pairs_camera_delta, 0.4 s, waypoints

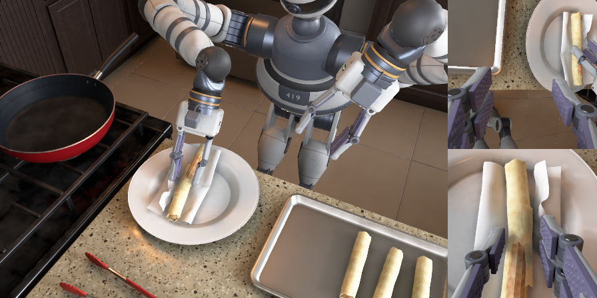R -78 51 874, -25 94 22, -95 -28 12, 35. L 168 -24 729, -46 67 58, -85 -52 -8, 60. Camera 1606, 0 -71 -70

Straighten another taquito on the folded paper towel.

R: position x=-5 y=+21 z=-13 rotation rx=+2.0 ry=-4.3 rz=+2.0 | L: position x=+0 y=+0 z=+0
